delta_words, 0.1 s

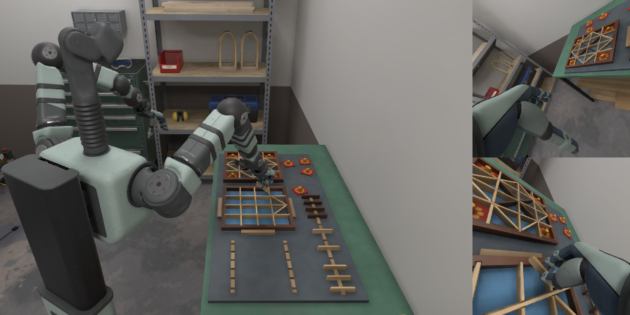R 117 774 1165, -4 100 9, 70 -3 71, 2, tips 13 31 104, 20 46 106, 6 46 105, -8 36 48. L -313 581 1256, 0 100 0, -49 0 -87, 81, tips 13 10 103, 18 -89 104, 3 -89 105, -11 -90 102. Base. Camera 834, 0 48 88, 100 -1 0

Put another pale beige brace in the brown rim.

R left 2 down 1 near 2 ccw 1 close 2t501508498i499496499m499496498r500500500 L right 0 B500500500
